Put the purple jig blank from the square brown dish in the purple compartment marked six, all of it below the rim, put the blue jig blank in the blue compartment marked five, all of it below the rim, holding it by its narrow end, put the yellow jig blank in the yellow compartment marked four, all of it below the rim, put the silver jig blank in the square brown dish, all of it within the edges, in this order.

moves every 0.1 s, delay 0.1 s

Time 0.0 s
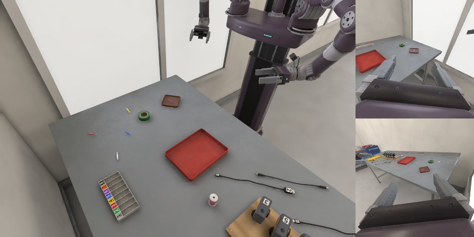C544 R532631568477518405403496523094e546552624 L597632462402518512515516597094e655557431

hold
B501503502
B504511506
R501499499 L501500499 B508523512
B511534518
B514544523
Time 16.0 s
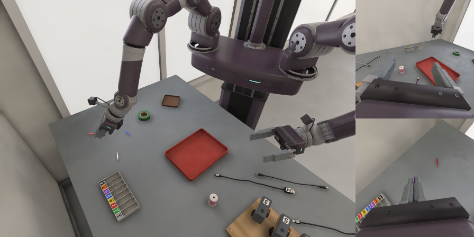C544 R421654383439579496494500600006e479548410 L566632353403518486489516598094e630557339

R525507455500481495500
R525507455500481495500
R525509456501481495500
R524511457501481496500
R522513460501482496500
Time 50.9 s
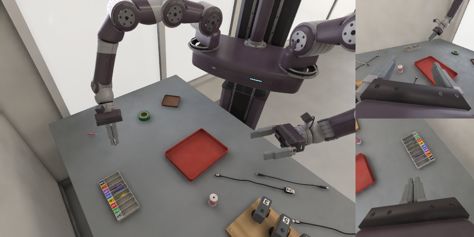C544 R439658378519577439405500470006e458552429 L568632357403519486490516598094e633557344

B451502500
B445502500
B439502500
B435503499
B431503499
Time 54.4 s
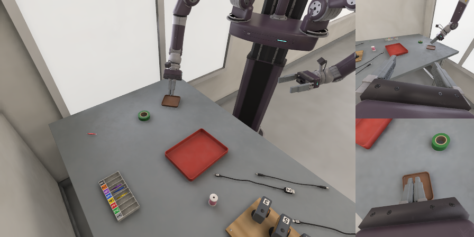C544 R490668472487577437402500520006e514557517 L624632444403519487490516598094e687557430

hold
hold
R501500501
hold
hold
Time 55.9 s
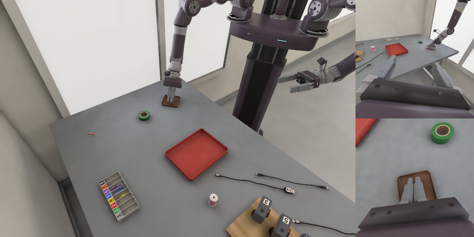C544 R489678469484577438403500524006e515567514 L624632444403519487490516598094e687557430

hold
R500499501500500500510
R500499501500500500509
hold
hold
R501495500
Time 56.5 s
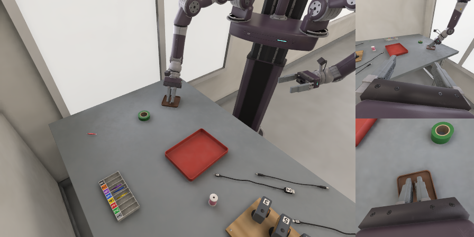C544 R489678469484577438403500524015e515567514 L624632444403519487490516598094e687557430

R501489500
R501479501500500500532
R502467502
R503459502500500500540
R503457503500500500523
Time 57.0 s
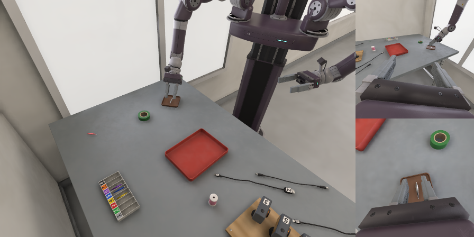C544 R489669469484577438403500525047e515558514 L623632444403518487490516598094e687557430

R503463503
R503473502
R502483501
R501491501
R501495501
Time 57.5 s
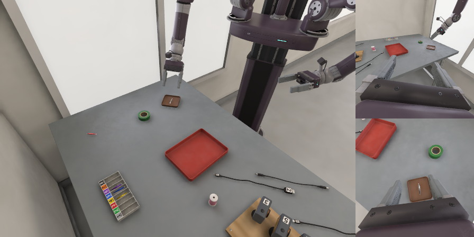C544 R491653470484577438403500525070e518543516 L624632444403518487490516598094e687557430

hold
hold
hold
hold
hold
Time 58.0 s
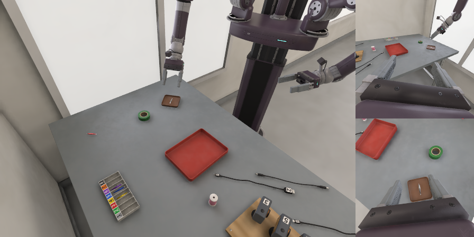C544 R491652470484577438403500525070e518542516 L624632444403518487490516598094e687557430

hold
hold
hold
hold
hold
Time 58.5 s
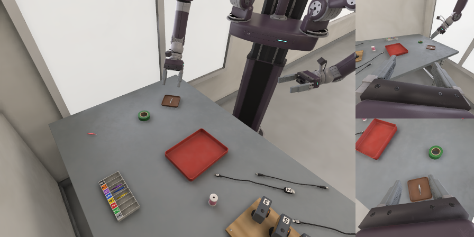C544 R491652470484577438403500525070e518542516 L624632444403518487490516598094e687557430

done
